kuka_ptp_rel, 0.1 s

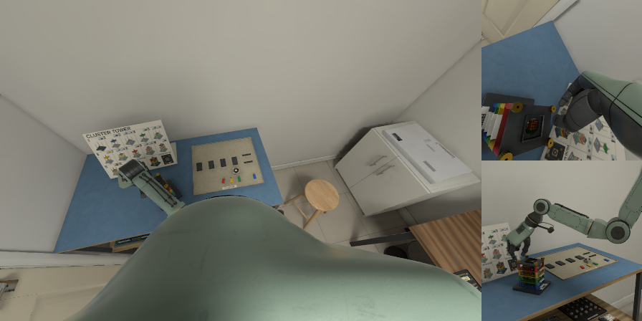R joints -41 19 93 8 -76 -56, 543 414 180, 42 -14 -90, 4 99 -13, 11, tips 19 35 149, 21 78 150, 8 52 89, -13 48 80. Torso joints 826. Base. Camera 97 -14 941, 52 -11 -85, -20 -98 0

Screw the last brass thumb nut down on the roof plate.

PTP_REL {A1 1.11, A2 -0.38, A3 0.22, A4 3.31, A5 0.01, A6 -5.09}
GRIP(11.1)
